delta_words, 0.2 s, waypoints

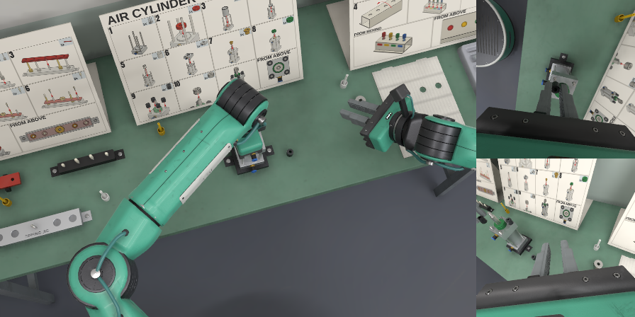R 230 1183 476, -65 57 51, 62 0 79, 19. L 3 1195 408, 0 100 0, -34 -1 94, 14. Camera 1373, 0 95 30, 100 0 0

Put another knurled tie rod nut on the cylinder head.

R right 0 L down 12 tipaway 0 close 14
